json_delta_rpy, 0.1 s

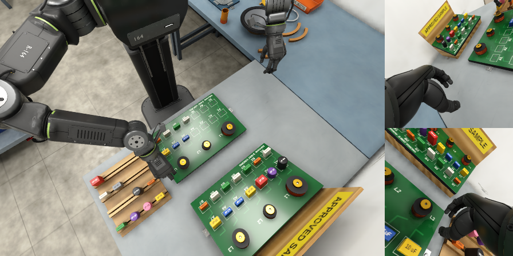R 534 -183 61, -1 0 -100, 99 15 -1, 30, tips 13 18 104, 20 60 105, 5 60 105, -8 34 55, -18 33 50. L 382 327 152, 0 -1 -100, -97 25 0, 39, tips 12 -14 105, 20 -65 106, 5 -65 105, -8 -33 56, -18 -32 50. Base. Camera 658 -136 702, -32 15 -94, 48 88 -2

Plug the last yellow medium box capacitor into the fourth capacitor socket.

{"right": {"position": {"x": 14.0, "y": -13.8, "z": -0.5}}}
